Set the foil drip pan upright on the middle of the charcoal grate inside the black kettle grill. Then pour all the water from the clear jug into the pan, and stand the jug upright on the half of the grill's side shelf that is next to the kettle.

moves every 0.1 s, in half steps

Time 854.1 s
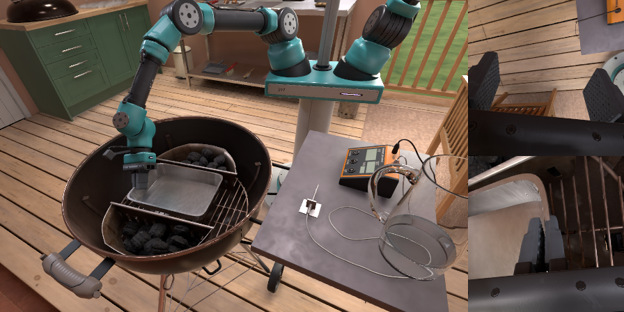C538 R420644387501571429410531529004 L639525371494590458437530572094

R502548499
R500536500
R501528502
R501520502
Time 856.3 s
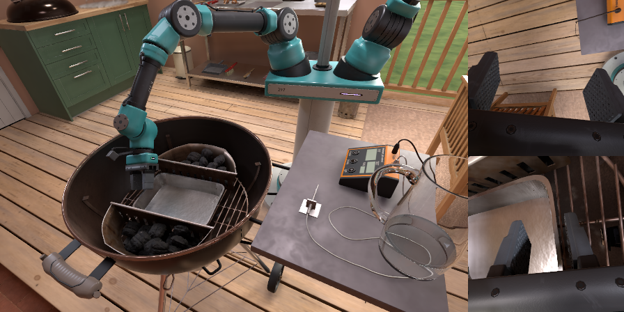C538 R420644391502571429409531529040 L639525371494590458437530572094

R500406511
R499398503
R498394501
R500398500
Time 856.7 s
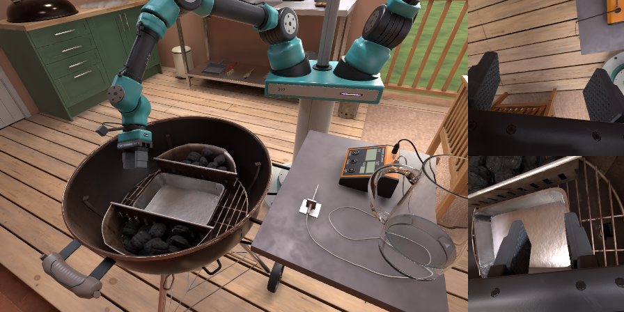C538 R420622392502570429409531529040 L639525371494590458437530572094

R503406501
R503426501
R503450501
R501474502
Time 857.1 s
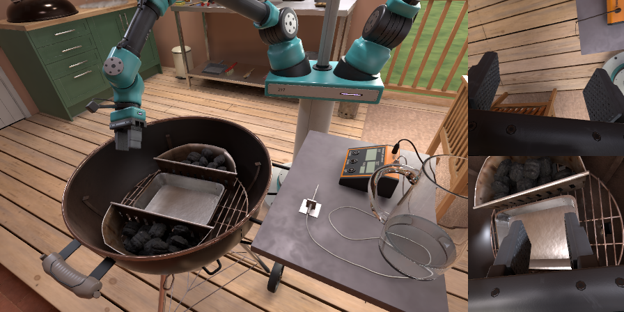C538 R420606393502571429409531529040 L639525371494590458437530572094

hold
hold
hold
R500500500
L498504507
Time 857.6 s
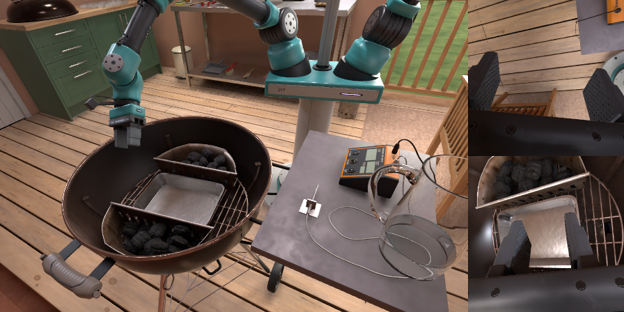C538 R420604393502571429409531529040 L639525371494590458437530572094

L493512520504502499500
L486522537508506499500
L481532557510508498500
L478538571512508498500
